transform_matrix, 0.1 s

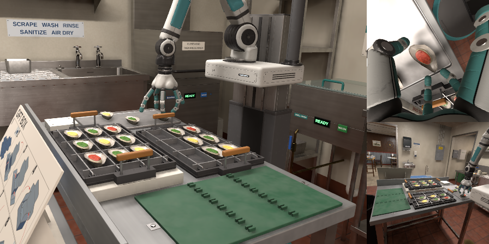R 392 -90 45, 0 0 -100, 10 100 0, 79, tips 0 -70 146, 111 -36 129, 23 31 147, -20 28 147, -90 -29 145. Base. Camera 1187 1079 377, -59 -77 -26, -80 60 3
matrix: -0.995 0.097 0.003 0.392 0.097 0.995 0.002 -0.090 -0.003 0.003 -1.000 0.045; gripper: 0.079; thumb: 0.000 -0.070 0.146; index: 0.111 -0.036 0.129; middle: 0.023 0.031 0.147; ring: -0.020 0.028 0.147; little: -0.090 -0.029 0.145
base: 0.000 0.000 0.000

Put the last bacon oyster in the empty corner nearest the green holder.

matrix: -0.995 0.097 0.003 0.392 0.097 0.995 0.002 -0.090 -0.003 0.003 -1.000 0.041; thumb: 0.000 -0.070 0.147; index: 0.112 -0.037 0.129; middle: 0.023 0.032 0.147; little: -0.089 -0.029 0.145
